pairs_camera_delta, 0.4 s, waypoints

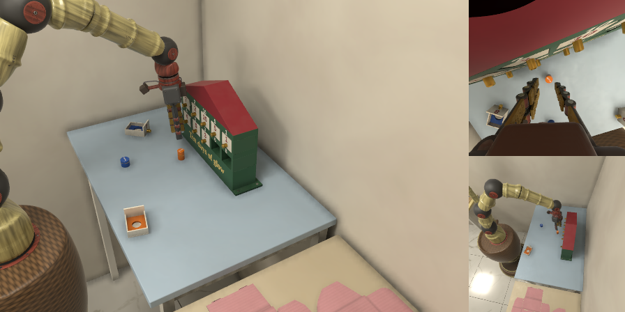R -187 -87 1425, 7 80 60, 20 58 -79, 36. Base. Camera 881, 1 -81 -59

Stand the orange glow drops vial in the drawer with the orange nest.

position x=+3 y=+54 z=+33 rotation rx=-0.5 ry=+3.7 rz=+8.2 | base forward=+0 left=+0 turn_left=+0.0
